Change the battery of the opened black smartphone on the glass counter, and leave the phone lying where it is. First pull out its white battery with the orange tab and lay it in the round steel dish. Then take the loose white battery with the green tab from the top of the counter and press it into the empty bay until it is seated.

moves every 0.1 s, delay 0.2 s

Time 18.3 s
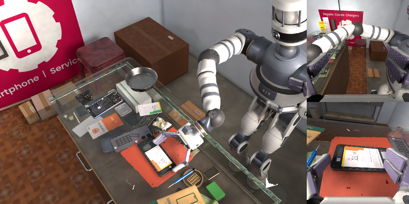C548 R500728388419541457448486584113e546696479 L600685423435519574574496567120e699702380

hold
R500500500500500500507 L500500500
hold
hold
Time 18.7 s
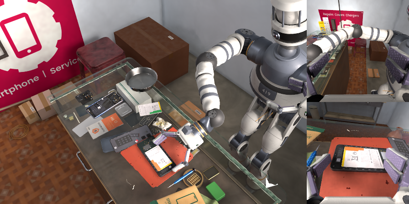C548 R499728388419540457448486584113e545697480 L600685423435519574574496567120e699702381

hold
hold
hold
hold
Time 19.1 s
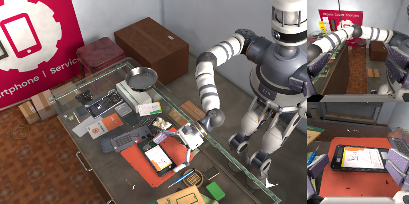C548 R499728388419541457448486584120e545697480 L600685423435519574574496567120e699702381

R500498500
R500497500
R500495500
R500495500
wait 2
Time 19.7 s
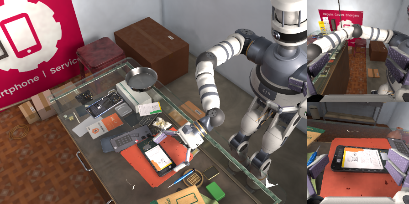C548 R499727388419541457448486584120e546696480 L600685423435519574574496567120e699702381

R500500500
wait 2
R498502501498500501500
R497503501496500502500
R498505501496500501500
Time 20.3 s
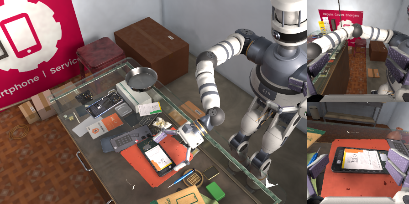C548 R499726388419540457448486585120e545696480 L600685423435519574574496567120e699702381

R499504501497500500500
R500504500
R500504500
hold
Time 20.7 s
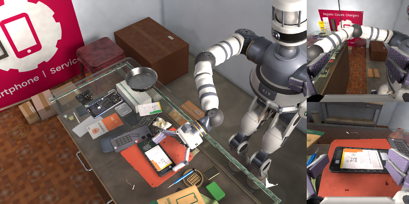C548 R499728388419537455449490585120e544697481 L600685423435519574574496567120e699702381

R500502500
hold
R501501500500500500491
hold
hold
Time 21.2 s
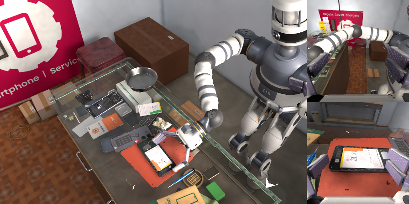C548 R498729388419537455448489585120e544698481 L600685423435519574574496567120e699702381

hold
R500500500
R499501500499500499492
R499501500499500499497
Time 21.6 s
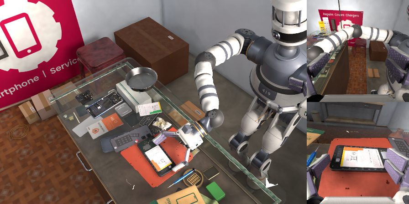C548 R499729388419537456448489585115e544697481 L600685423435519574574496567120e699702381

hold
R499501500500500500500
R499500500502500501500
R499499499503500501500
hold
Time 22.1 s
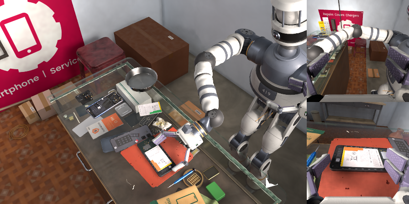C548 R499729388419537455448488585115e544697481 L600685423435519574574496567120e699702381

hold
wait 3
R500499500503500501500
R500498499505500503500
R500497499507500504500
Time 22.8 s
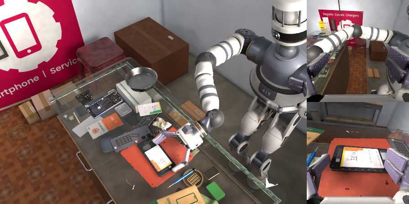C548 R499728388418538456448486584115e545697480 L600685423435519574574496567120e699702381

R500496499508500504500
R500496499508501504500
R501496499508502504500
R502496499509503504500
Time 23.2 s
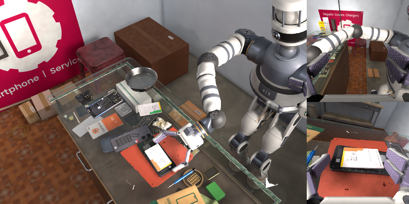C548 R499727388417537459449476583115e547696478 L600685423435519574574496567120e699702381

R502496499508504504500
R502497499506506504500
R503498500504507503500
R504500500502508501500
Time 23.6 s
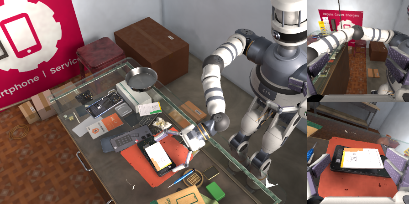C548 R500725387412536468455463581115e555697472 L600685423435519574574496567120e699702381

R503501501500507500500
R503502502497505499500
R502503502495503498500
R501504502493502498500
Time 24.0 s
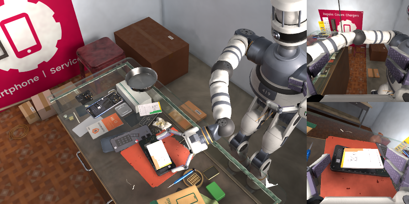C548 R501725388409536478463460584115e561700468 L600685423435519574574496567120e699702380

R500504501493501498500
R500504501493500498500
R500504501493500497505
R500504501494500498500
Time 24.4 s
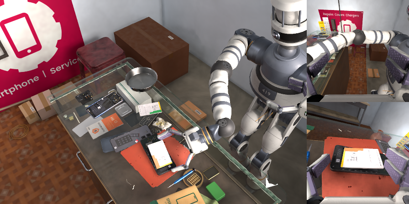C548 R501726389409536478465468588115e559700469 L600685423435519574574496567120e699702381

R500503501496500498500
R500501501498500499500
hold
R500499500
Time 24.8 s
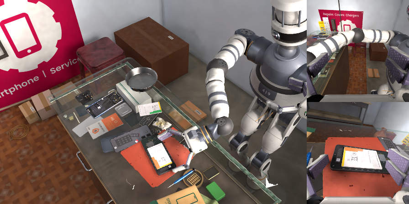C548 R501727389411537474464477590120e555699471 L600685423435519574574496567120e699702381

R500497500
R500494500
R499492500500500499484
R497494502500498495500
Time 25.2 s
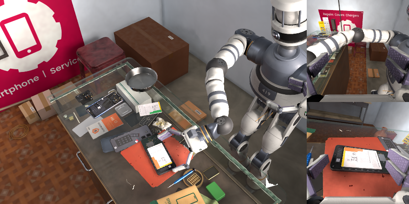C548 R501726389411537474464477590120e555698471 L600685423435519574574496567120e699702381

R495497503500496490500
R493499504500495486500
R494500504500495485500
R494499504499494486500
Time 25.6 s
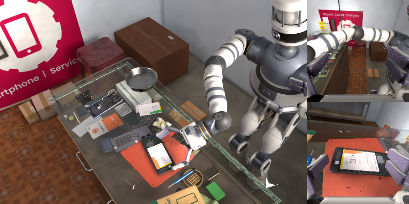C548 R499724390416546471459481589119e552695474 L600685423435519574574496567120e699702381

R494498504499494487500
hold
R499500501500499497500
R501500500500500499500
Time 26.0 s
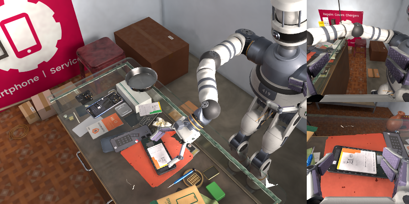C548 R497724391427559466450489586104e548694478 L600685423435519574574496567120e699702381

R500500500
hold
hold
R502502492499500501500
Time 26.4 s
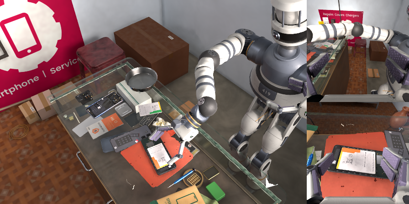C548 R497724392429562465449490585104e548693478 L600685423435519574574496567120e699702381

R504504484497501501500
R506506482497501500500
R505507487
R503505493498500500500
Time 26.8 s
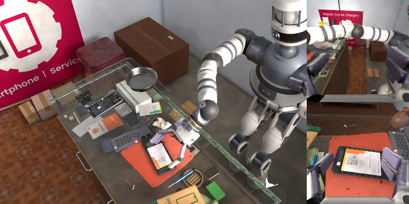C548 R498725387429561464450492586104e553696474 L600685423435519574574496567120e699702380

R501504498497500499500
R500502500497500499500
hold
R499501502
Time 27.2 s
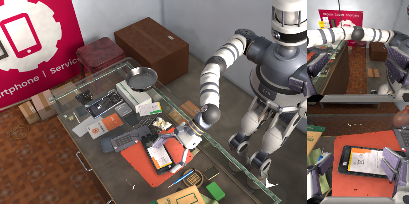C548 R499727385430560462450495586104e554697472 L600685423435519574574496567120e699702381

R498501504
R497501505
R497501505
R498501504
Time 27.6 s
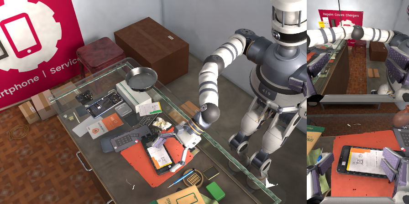C548 R499727386430560462450496586104e552696474 L600685423435519574574496567120e699702381

hold
hold
hold
R500501500
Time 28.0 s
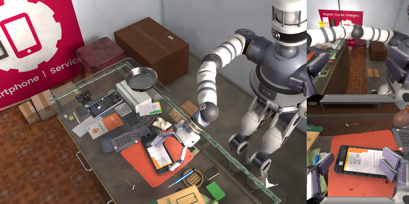C548 R498727387430560462450496586103e550696476 L600685423435519574574496567120e699702381

R500502500
R499502502
R498502504
R497502505
R498501505
hold
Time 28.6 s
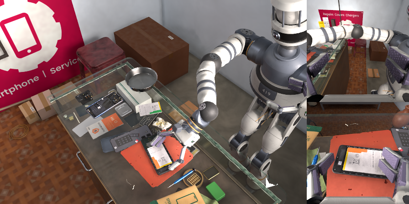C548 R498727388429560462449495586102e549696476 L600685423435519574574496567120e699702381

R499501502
hold
hold
R499499501501500500500
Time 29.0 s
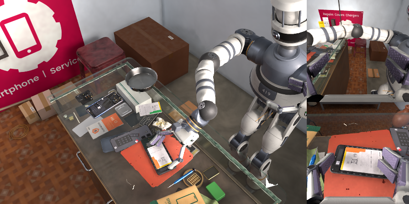C548 R498727389430560462450495586102e548696478 L600685423435519574574496567120e699702381

R498498503503501501500
R494498509505502501500
R490499514505503501500
R490501515504503500500
R494503511
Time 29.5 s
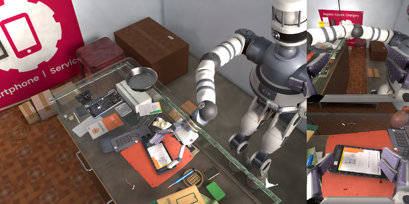C548 R497727390429561465451492587103e549695477 L600685423435519574574496567120e699702380

R498504506501501500500
R499504503
R499503502501500500500
R498501504
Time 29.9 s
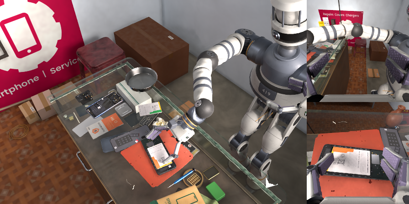C548 R493727395427561469453488588104e546695479 L600685423435519574574496567120e699702381

R498501506
R497501506
R498502504
hold
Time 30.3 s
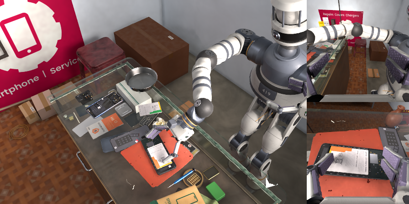C548 R493728397427561469453488587104e544694481 L600685423435519574574496567120e699702381

hold
R499497497504498501500
R499493493507495503500
R500491484511491504500
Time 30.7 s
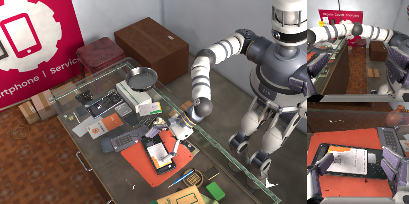C548 R493728397427561469453488587104e544694482 L600685423435519574574496567120e699702381

R501491478514489505500
R502496482511491505500
R502500491506494504500
R499502498
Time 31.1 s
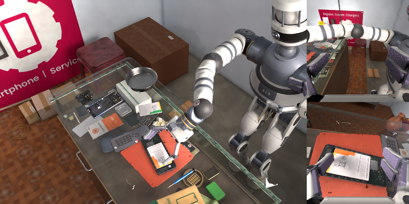C548 R492725392428562470445474579104e553695473 L600685423435519574574496567120e699702380

R499503500
R498503502501500500500
R497503504
R497503506
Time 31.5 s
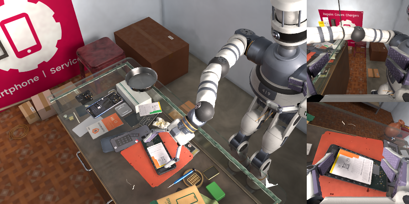C548 R493725390427561469442468575104e556697471 L600685423435519574574496567120e699702381

R496503508
R496503509
R496503508
R497503505
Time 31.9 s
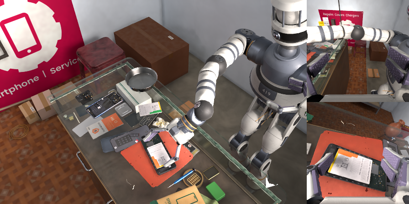C548 R492725391427561469441469575105e553696473 L600685423435519574574496567120e699702381

hold
hold
hold
R497503505
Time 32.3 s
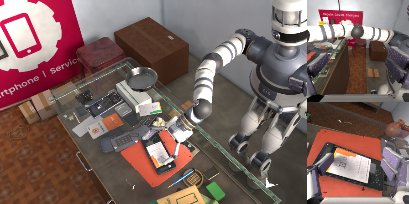C548 R492725393428562469441468575104e551695476 L600685423435519574574496567120e699702381

R496503508
R495503510
R496503509501501500500
R497501506500502500500
R499501503498503499500
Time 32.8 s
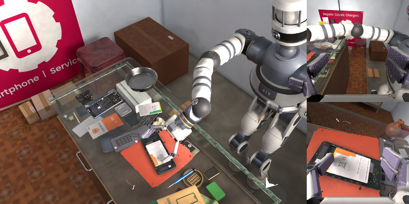C548 R491725395427561469441469575104e548694478 L600685423435519574574496567120e699702381

R505501499491508494500
R510502496486513491500
R510502497489510493500
R505502499496504497500
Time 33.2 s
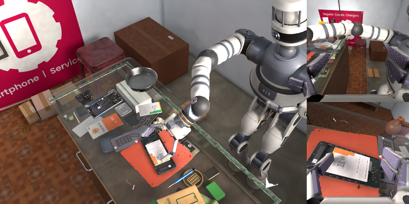C548 R491725396428562469444475579104e546694480 L600685423435519574574496567120e699702381

hold
R499500500
hold
hold
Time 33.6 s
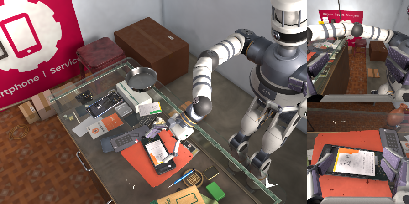C548 R493726395430564470451487586104e547694479 L600685423435519574574496567120e699702381

R500503499
R500506498
R500507498
R500506499
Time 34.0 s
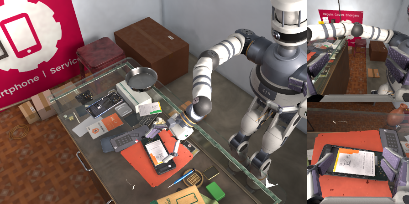C548 R493726395430564470451487586104e547694479 L600685423435519574574496567120e699702381

hold
hold
hold
R500500500500500500485
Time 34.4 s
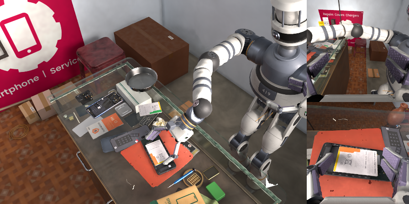C548 R493728395430564470451487586104e548695478 L600685423435519574574496567120e699702381

hold
hold
hold
hold
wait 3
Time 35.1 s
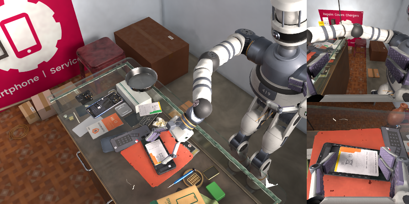C548 R493728395430564470451487586094e548695478 L600685423435519574574496567120e699702381

R500501500500500500493
R500501500500500500504
hold
hold
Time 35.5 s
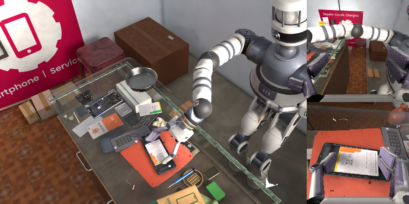C548 R493728395430564470451487586093e548695478 L600685423435519574574496567120e699702381

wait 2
R500498500
R500494501
R499487507
R498482517
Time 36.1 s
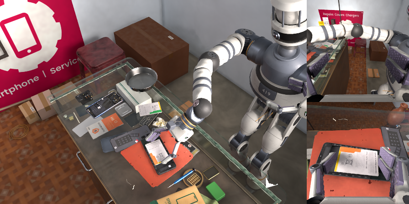C548 R493727395430564470451487586093e548695478 L600685423435519574574496567120e699702380

R495480531
R493480543499499499500
R491481554
R490484561500499499500
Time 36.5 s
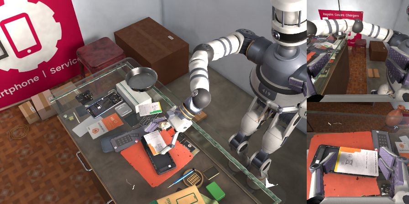C548 R491719406429563468450487586093e538688491 L600685423435519574574496567120e699702381

R490487564500499499500
R490490566500499498500e484499566
R490492565500499498500
R489494566
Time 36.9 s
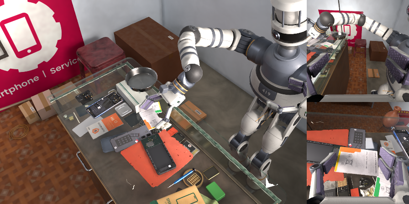C548 R486713431430563466448489585093e528685517 L600685423435518574575496567120e699702381

R489496566501499499500
R490497565500498499500
R490498566
R490499565500499499500
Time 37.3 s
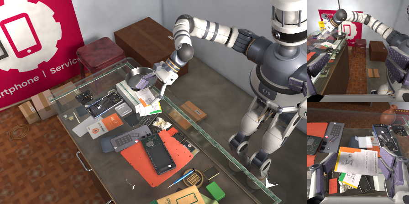C548 R482712454431564465447489584093e527686537 L600685423435518574575496567120e699702381

R490501563
R491504558500499499500
R493507546
R494508534
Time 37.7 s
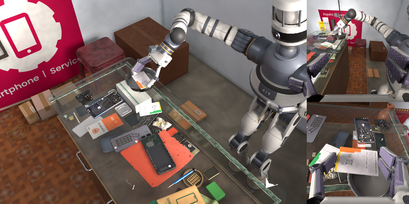C548 R477711480433564463445490583093e531692562 L600685423435518574575496567120e699702381

R497505518
R499502507
hold
hold
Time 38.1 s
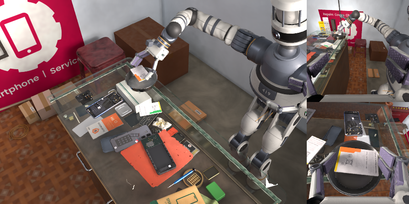C548 R475714491433564462444490582093e537698573 L600685423435519574574496567120e699702381

R500504497
R500510494500499500500
R500515495
R500518498
R500518500
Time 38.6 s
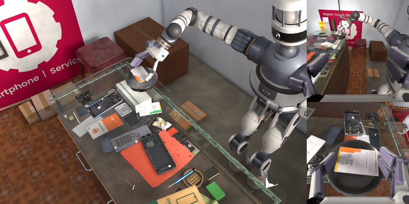C548 R474716490433564462444490582093e536698572 L600685423435519574574496567120e699702381

R500518500
R500515500
R501511500499500499510
R500505500499500500506
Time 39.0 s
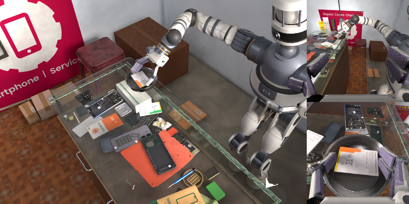C548 R474724490433564462444490582093e537701574 L600685423435519574574496567120e699702381

R500502500500500500500
hold
hold
hold
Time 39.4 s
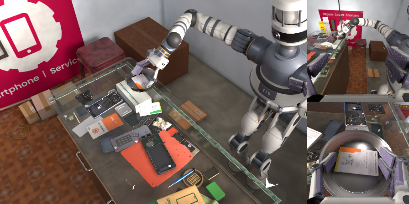C548 R474726490433564462444491582093e537701574 L600685423435519574574496567120e699702381

hold
hold
R500496500
R500491500
R500486500
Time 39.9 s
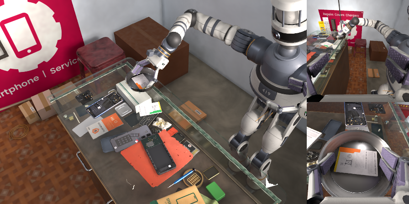C548 R474726490434564462444491582099e537701574 L600685423435519574574496567120e699702381

R500482500
R500479500
R500475499500499500511
R501472493500494499500e496494492
